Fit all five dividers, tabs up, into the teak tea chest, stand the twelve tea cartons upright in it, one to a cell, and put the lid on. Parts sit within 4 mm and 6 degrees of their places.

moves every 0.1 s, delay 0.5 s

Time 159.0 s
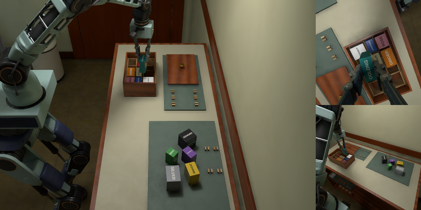C545 R482721553500600500401500513025e435614486

R495511528
R498511516501500500500
R499507506
hold
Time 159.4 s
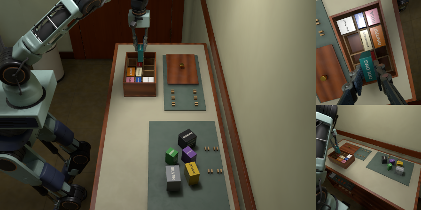C545 R478722576500600500400500501025e438623500

R500500500
hold
hold
R500505500
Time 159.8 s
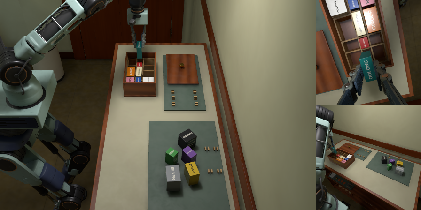C545 R476727587501600500400501499025e439630511

R500510500499500500500
R500512500
R500510500
R500507499
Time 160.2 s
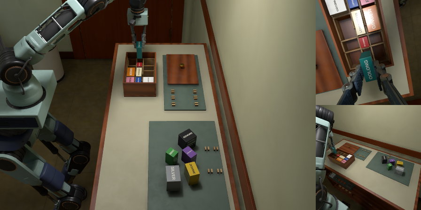C545 R476727587501600501400501499025e439631511

hold
R500503499
R500506500
R500510500
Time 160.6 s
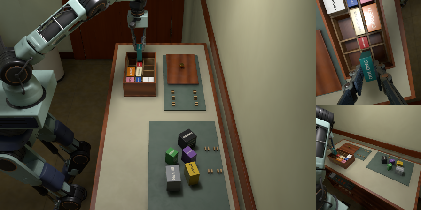C545 R476731587501600500400501499025e440632512

R500511500
R500511500
R500509500
R500506500
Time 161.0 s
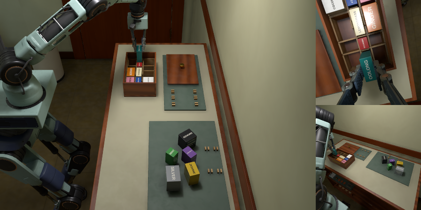C545 R476733587501600500400501499025e440633512

hold
hold
hold
R500508500
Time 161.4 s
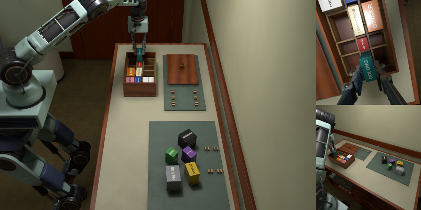C545 R476738587501600500400501499025e441635513

R500516500
R500519501
R500517501
R500512500
R500507500
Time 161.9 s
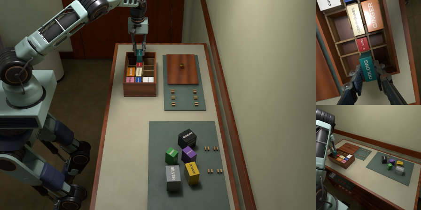C545 R476739587501600500400501499025e441636513

hold
R500500500500500500510
R500500500500500500508
hold
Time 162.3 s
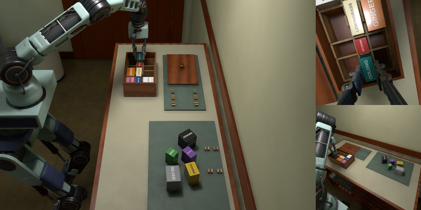C545 R476747587501600499400501499025e442639515

hold
hold
hold
R500491500
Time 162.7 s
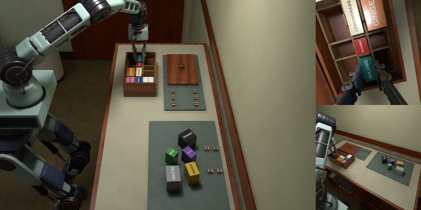C545 R476748587501600500400501499025e442640515

R500482499e499492494
R502472496e498487490
R504469489500501500512e497482487
R509473475500505500500e498479478
R513482461500510500500
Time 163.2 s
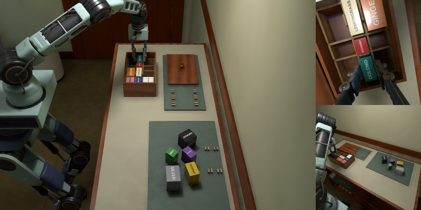C545 R476749587501600500400501499033e442640515

R517490452501516501500
R517495451501520501500
R517499452501523500500
R517500452501526500500
